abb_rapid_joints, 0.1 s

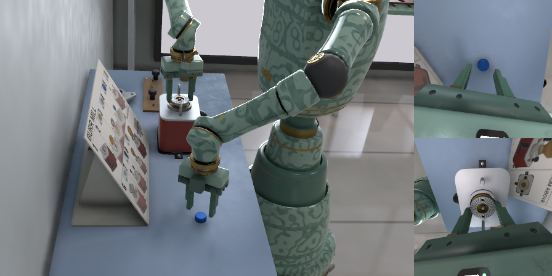R joints 89 8 -102 90 -124 92 -32, 428 15 928, 0 0 -100, 100 -4 0, 53. L joints 87 50 -121 80 108 -63 93, 480 377 819, -1 1 -100, -72 70 1, 49. Torso joints 368. Base. Camera 878 1327 1677, -32 -78 -54, -94 33 8
T_ROB_R: MoveAbsJ [88.8,8.3,-102.2,89.8,-124.2,91.9,-32.2], vmax, fine, tool0;
T_ROB_R: g_MoveTo 52.7;
T_ROB_L: MoveAbsJ [87.4,50.4,-120.8,79.7,108.2,-62.5,92.9], vmax, fine, tool0;
T_ROB_L: g_MoveTo 49.4;
Set_torso [367.8];
Set_base [0.0,0.0,0.0];

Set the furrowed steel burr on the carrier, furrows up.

T_ROB_R: MoveAbsJ [88.3,8.2,-102.4,89.4,-124.4,91.4,-32.2], vmax, fine, tool0;
T_ROB_R: g_MoveTo 42.8;
Set_base [0.1,0.0,0.0];
